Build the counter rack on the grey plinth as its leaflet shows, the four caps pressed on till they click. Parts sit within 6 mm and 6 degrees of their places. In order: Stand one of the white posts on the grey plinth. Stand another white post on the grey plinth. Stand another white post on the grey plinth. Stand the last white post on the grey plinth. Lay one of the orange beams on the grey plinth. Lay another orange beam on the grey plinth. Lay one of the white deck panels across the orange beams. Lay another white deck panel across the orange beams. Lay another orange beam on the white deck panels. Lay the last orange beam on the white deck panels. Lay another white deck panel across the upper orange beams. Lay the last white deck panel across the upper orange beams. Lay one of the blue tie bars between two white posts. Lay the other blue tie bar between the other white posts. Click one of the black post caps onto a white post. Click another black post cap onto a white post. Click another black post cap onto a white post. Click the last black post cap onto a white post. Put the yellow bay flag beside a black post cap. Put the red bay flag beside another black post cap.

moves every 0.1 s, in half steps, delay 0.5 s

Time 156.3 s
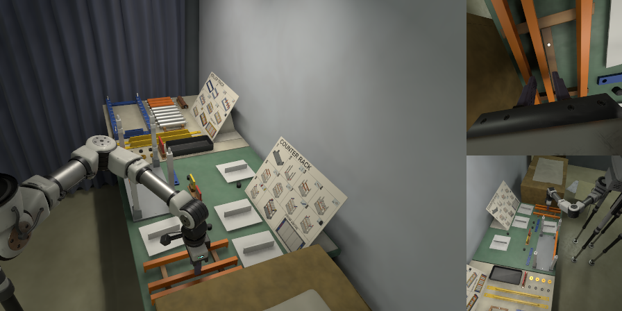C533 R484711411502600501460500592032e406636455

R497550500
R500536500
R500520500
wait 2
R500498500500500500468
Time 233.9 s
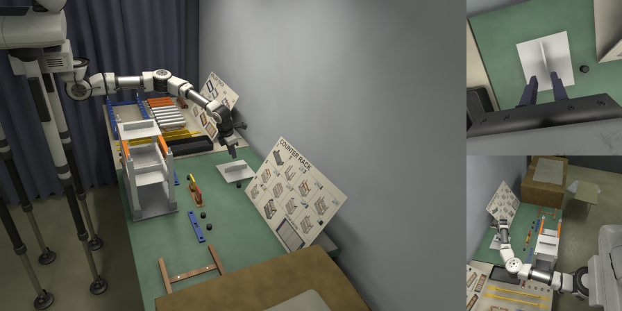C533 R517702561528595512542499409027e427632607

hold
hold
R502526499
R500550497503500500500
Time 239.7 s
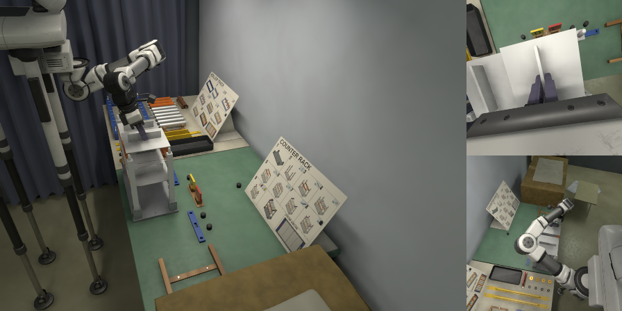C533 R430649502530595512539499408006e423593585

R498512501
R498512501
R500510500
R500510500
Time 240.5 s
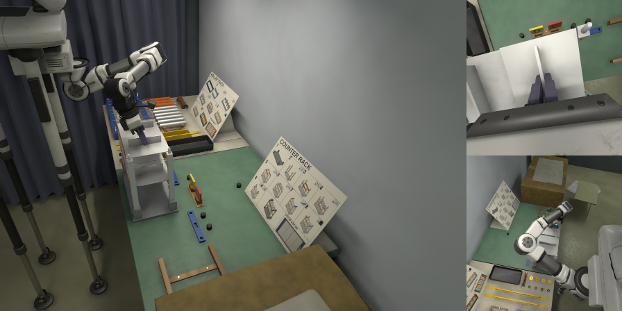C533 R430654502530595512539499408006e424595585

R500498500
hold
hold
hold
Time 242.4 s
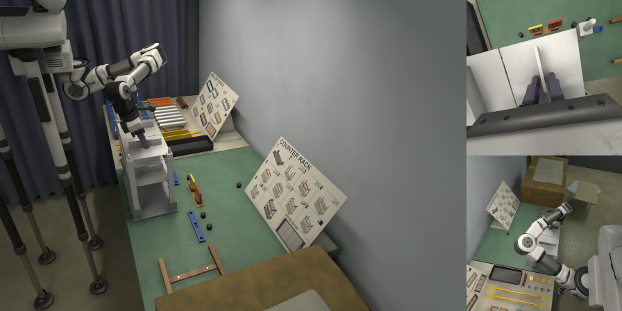C533 R430656502530595512539499408020e424596585

R563498576497538507540
R560500575499540508540
R560500575500540507540e486546581
R560502575500538507540
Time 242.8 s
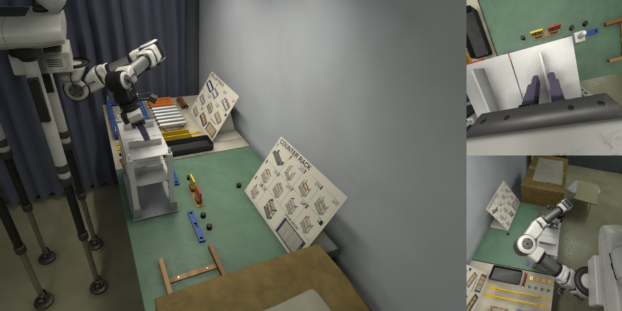C533 R431647504529595510535499406020e423593589

R556506570500538507528
R547516564501540509500
R536528558503540508500
R524544549503540508500
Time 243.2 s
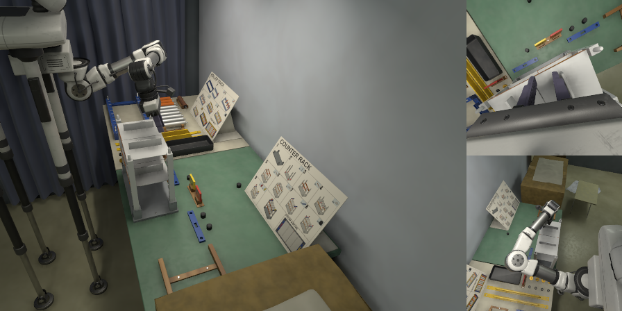C533 R445646521525597501506499400047e419602612

R514558541502538506500
R502574530502538506500
R492584523503538505500
R484592519505540507500
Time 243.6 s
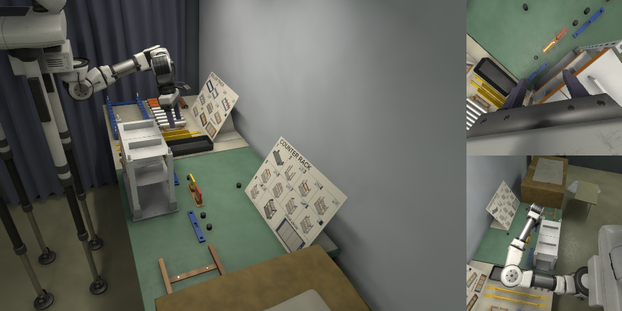C533 R455647534520598496483499401078e417608621

R481594515505540507500
R481596515505538507500e493556515
R483596517505538507500e494554512
R483596517505538507500
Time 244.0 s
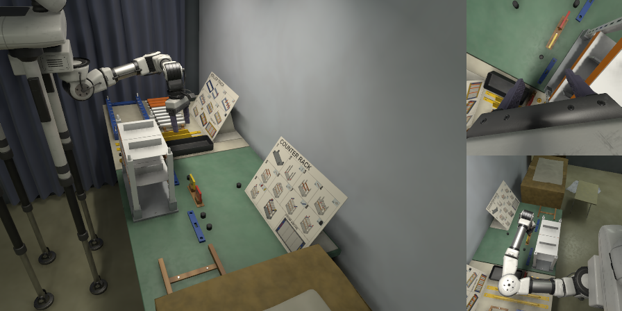C533 R458660543513599493454499411082e414620629

R483592517505540504500
R480596517505540504500
R483594517505538504500
R486594515505532504500
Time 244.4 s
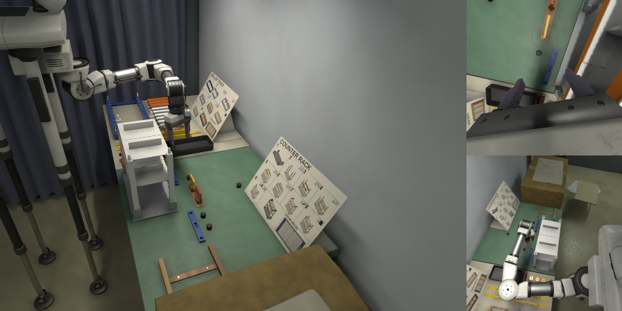C533 R455677546507600493434500425082e413628632

R489588512507526503500
R491570509504516502500
R495548503502508499500
R498524501
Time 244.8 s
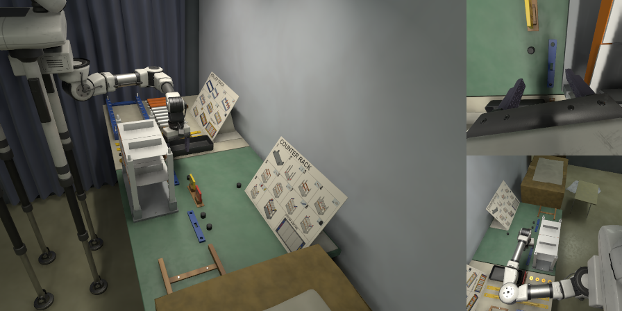C533 R452696550502600496416499445082e412637634

hold
hold
hold
hold
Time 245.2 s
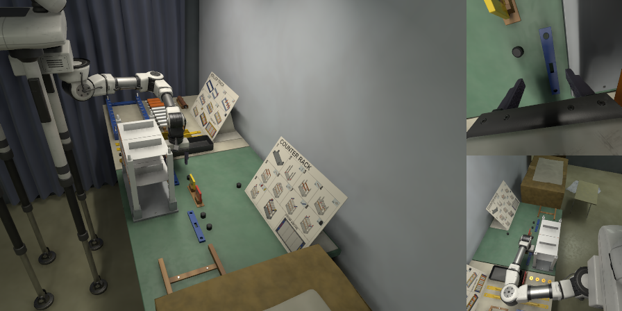C533 R449714552499600500408499462082e411644633

R502522499e499516496
R502544499502502499500e498528494
R500550500
R500536500
R500518500
hold
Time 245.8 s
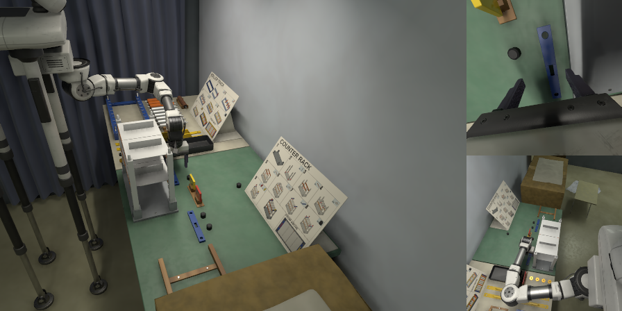C533 R449717552500600500407500463082e411645633

hold
R500502500500500503460
R500502500500500503460
R500502500500500500460
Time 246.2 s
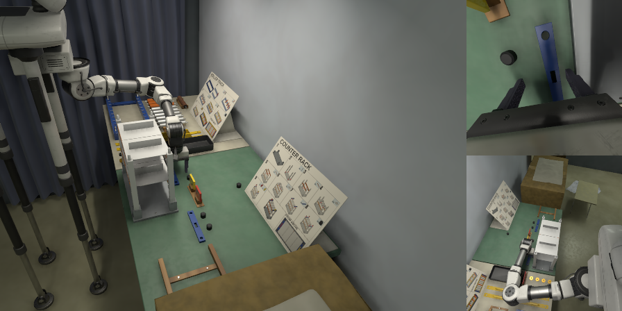C533 R449725552500600501407501464082e411650632

R500502500500500500500
R497502500500500503460
R500502500500500503460
R497502500500500500462
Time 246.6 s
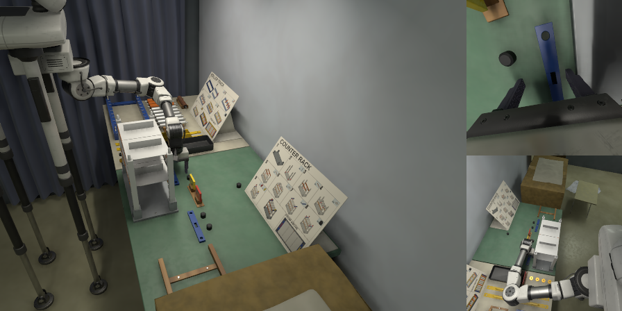C533 R449725552500600500407500464082e411650632

R497502500500500500500
hold
hold
R500466503500502500500
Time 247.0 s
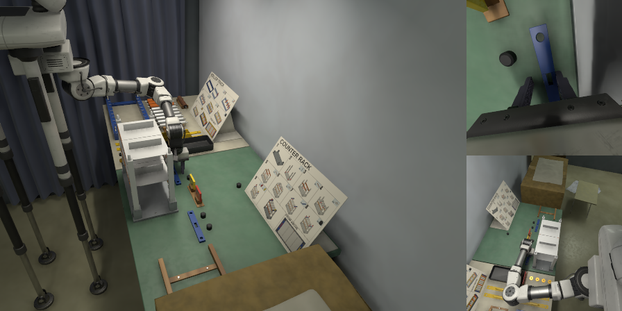C533 R449725552500600501407501463038e411650632

R501428509500506500500
R502398528500516500500
R502394545500526500500
R503394557500532500500
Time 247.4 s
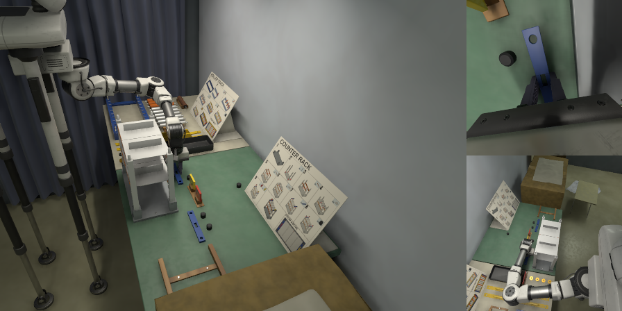C533 R449725552500600501407500463023e411650632

R502396559500536500500e462448544
R501396560500536500500
R502396562500536500500
R502396562500536500500
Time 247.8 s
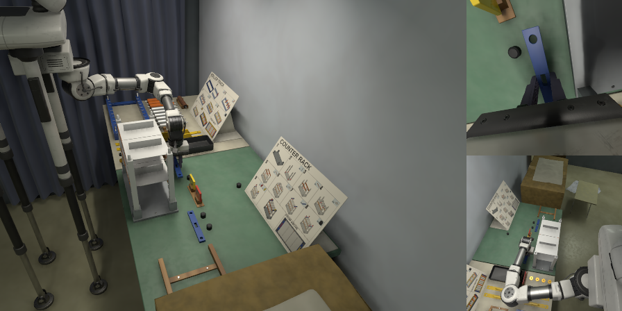C533 R449711556500600501404500470023e409640637

R502396562501536502500
R502396562501536502500
R504398561500536500500
R501398560500536500500e460446516
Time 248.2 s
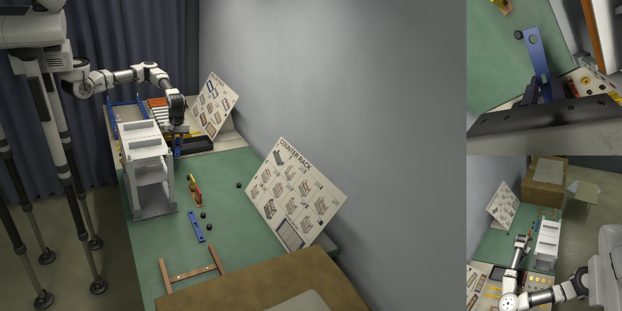C533 R449690567501600500400501494023e401629645

R498398557500536500500e458436513
R489402547500538500500e460438509
R478410528500540500500e459432504
R458432500500542500500e464442501
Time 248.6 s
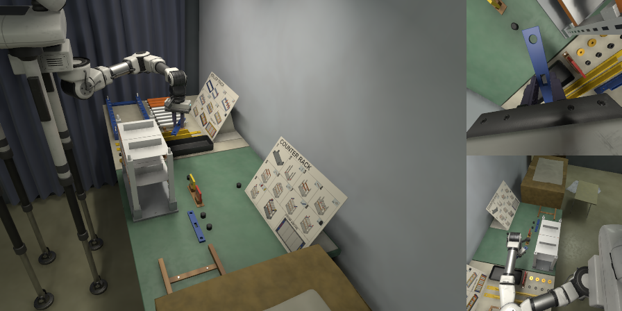C533 R450672578500600500401500516023e395621650

R443450474500542500500e476464500
R427472448500540500500
R418486431501538502500
R412496420501536502500
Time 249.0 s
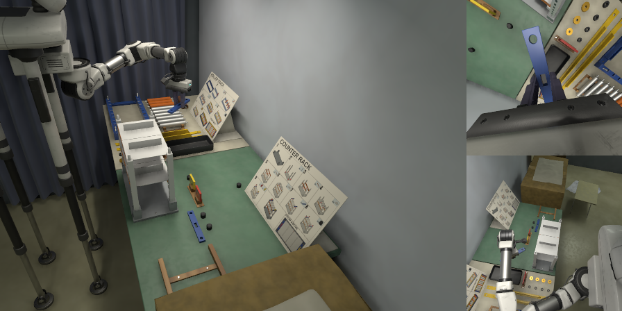C533 R448649590501600500410501544023e384607653

R410500416498536501500
R411500418498536501500
R412502420498536501500
R417512424500532500500
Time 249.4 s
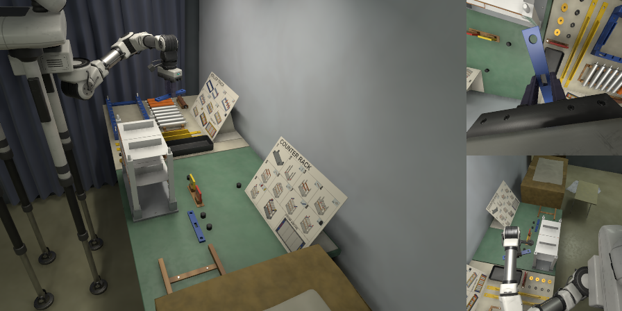C533 R438640586501600500424501565023e381602653

R429524433498528501500e547504470
R455532456500518503500e541516479
R481534479
R497524495
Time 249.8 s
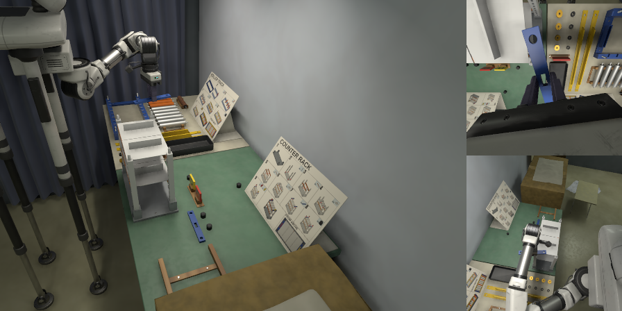C533 R421640570501600500443501582023e384601650

R499510498
R499502498499500498500
R500500500
hold
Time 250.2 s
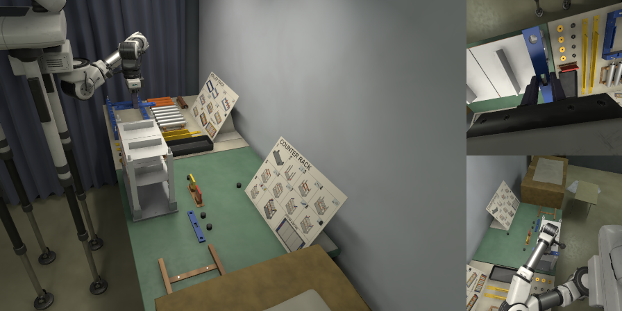C533 R407644557501600500460500592023e392600645

hold
hold
R500502500
R500506500
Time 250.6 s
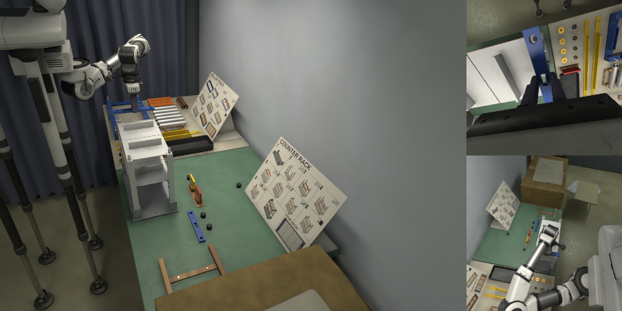C533 R406647556500600500461500592023e393602645

R500510500
R500512500
R500512500
R500512500
R500512500
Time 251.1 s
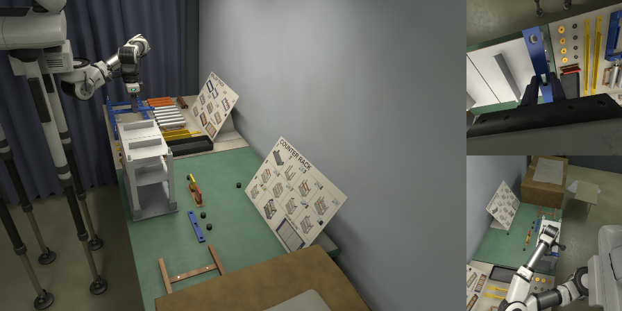C533 R406648556501600500461500592023e393602645

R500512500
R500512500
R500512500
R500512500
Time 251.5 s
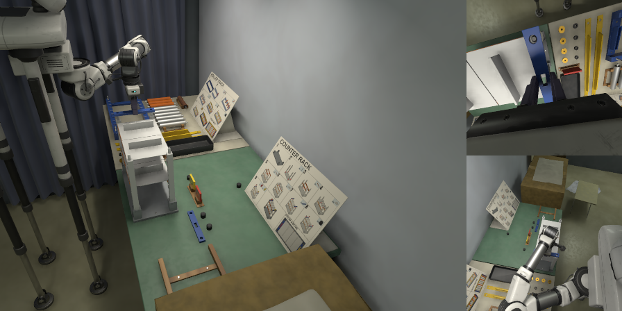C533 R406650556501600500461500592023e394603645

R500512500
R500512500
R500512500
hold
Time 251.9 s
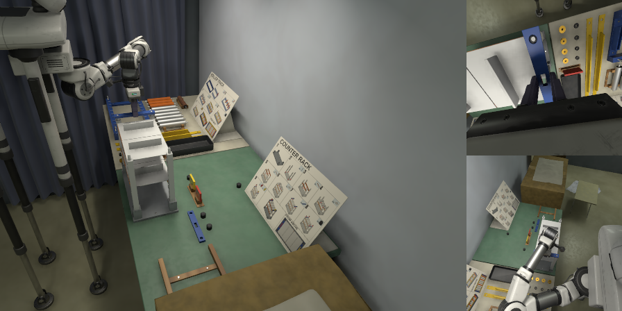C533 R406653556501600500461501592023e394605645

hold
R500500500
hold
hold
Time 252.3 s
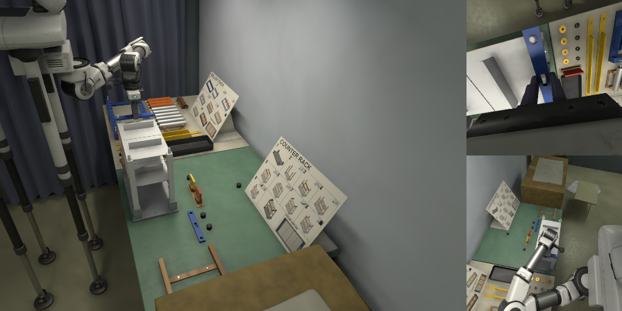C533 R406655556501600500461500592023e394605646

hold
hold
hold
R500500500500500500512
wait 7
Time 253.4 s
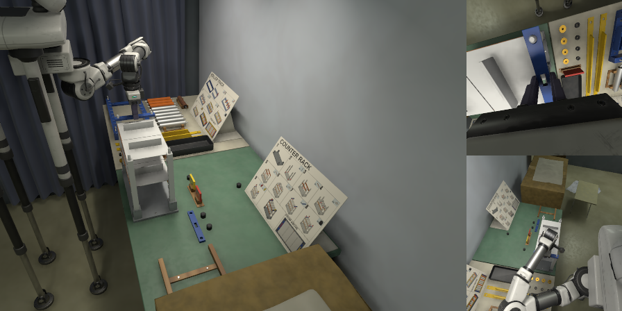C533 R406655556501600500461500592023e394605646

R500464500
R500430500501500502511
R500414500
R500428500
R501456502
hold
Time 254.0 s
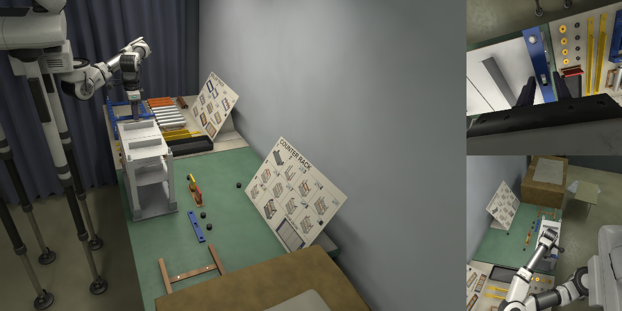C533 R406655556501600500461500592035e394605646

R498498501
hold
hold
hold
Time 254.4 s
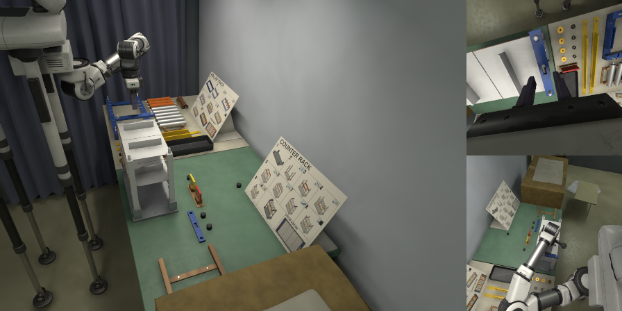C533 R406639556500600500461500592035e393599644

hold
B500499500
B500494500
B501488500
B501481500
B501475500
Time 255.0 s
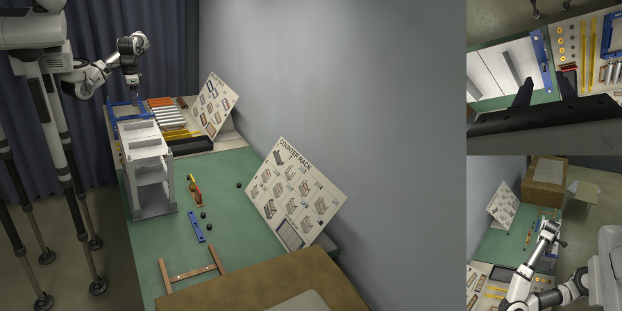C533 R406638556500600500461500592046e393599644

B501470500
B501465500
B502461500
B502458500
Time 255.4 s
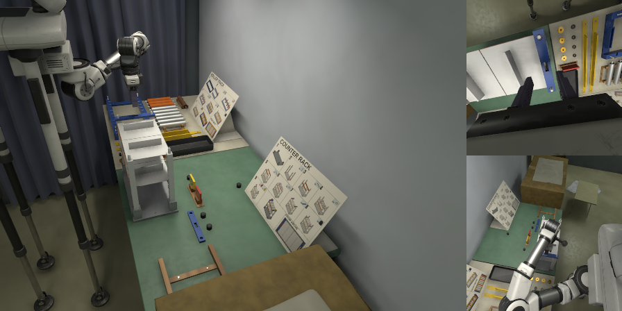C533 R407638554500600500461500592046e394599642

B502456500
B501455500
B502455500
B502457500
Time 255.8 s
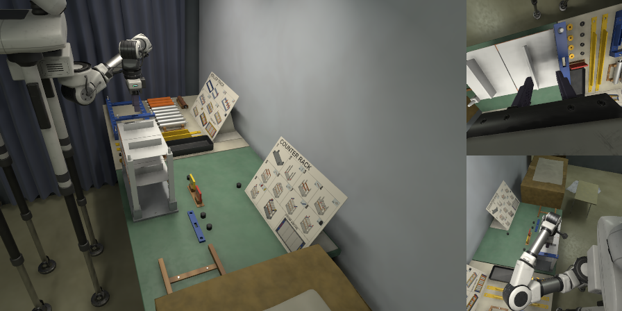C533 R412638543500600500461500592046e398599632

B502459500
B501462500
B501465500
B501470500
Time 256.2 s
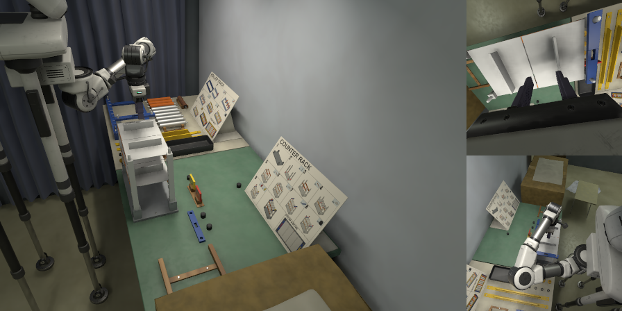C533 R420638526500600500461500592046e406599616

B501476500
B501482500
B501489500
hold
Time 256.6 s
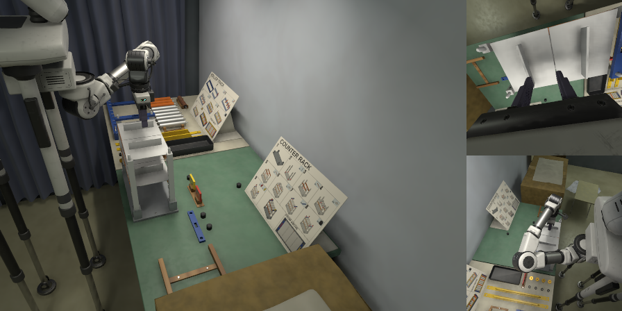C533 R427638512500600500461500592046e413599601

hold
hold
hold
hold
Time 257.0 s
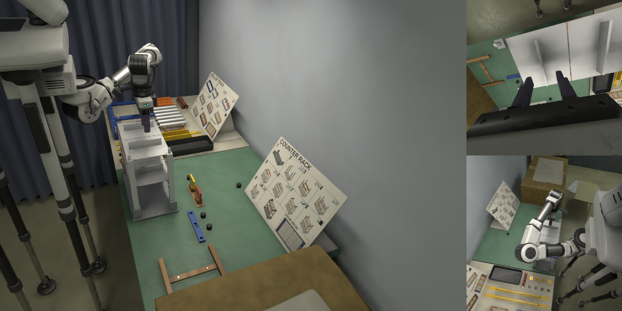C533 R431638503500600500461500592046e417599591

R514514478500488500500
R525528456500474500500
R536538436500464500500e551486447
R540542428500460500500e564502438
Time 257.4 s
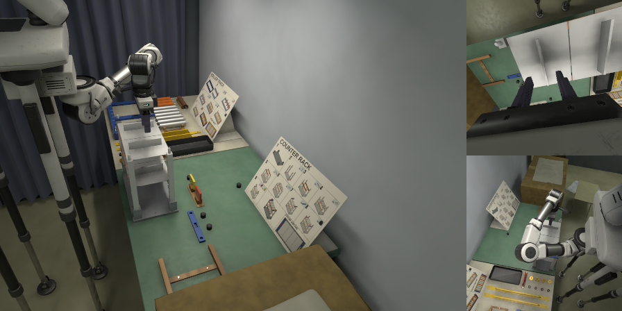C533 R431638503500600500461500592046e418599590

R542546427499458498500e572520432
R543546429500456497500e569526435
R542550434499456498500
R544554440500458500500
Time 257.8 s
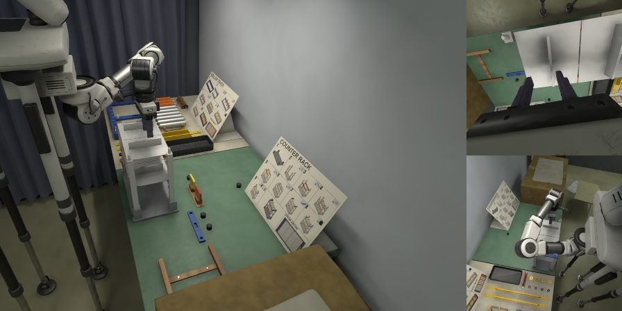C533 R434642497500600501451500587046e420597587

R544560452500458500500
R546564461499458498500
R547570472499456498500
R548574481499456498500
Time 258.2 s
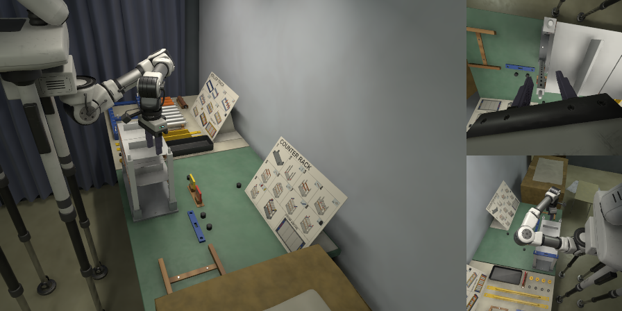C533 R442651483500600501428499569046e434599574

R549578486499458498500
R548580488499458498500
R548582491500458500500
R548582491500458500500
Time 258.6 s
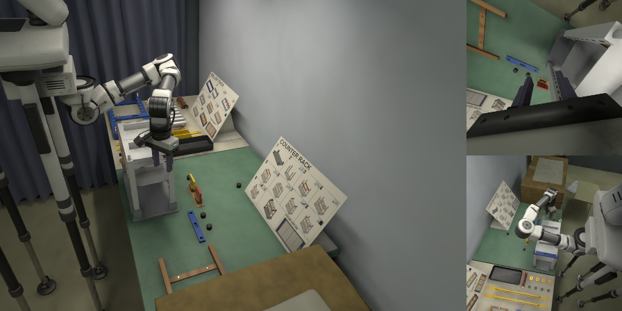C533 R451663474500600501411500546046e441601564

R548580491500458500500
R548580491500458497500
R549580493500458497500
R548582491499458498500
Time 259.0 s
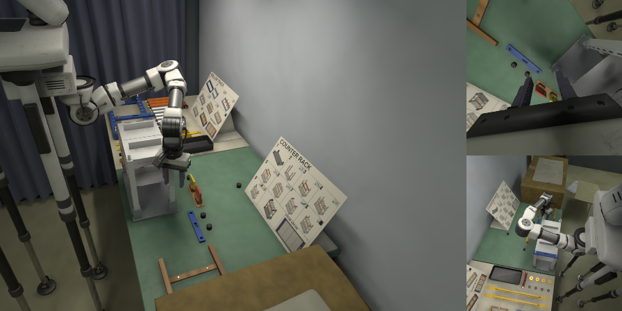C533 R461679471500600501402500517046e445606559

R545582491500462500500
R538582491500468500500
R524568496500480500500
R509550499499490498500
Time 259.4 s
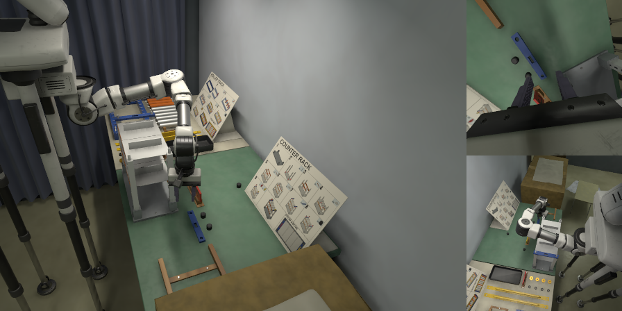C533 R472697469500600501401500484046e450616553

R502526499
hold
hold
hold
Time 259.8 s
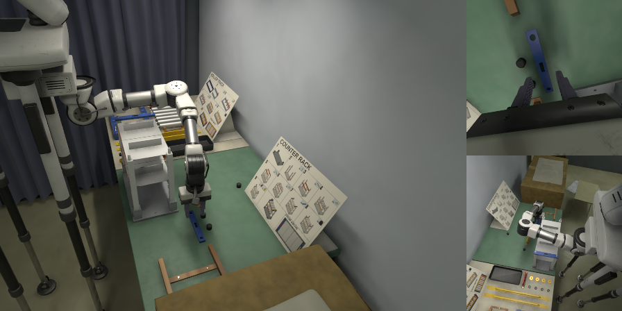C533 R479712468499600501407500464046e453623549

hold
hold
R501522502
R501542504
R500548503
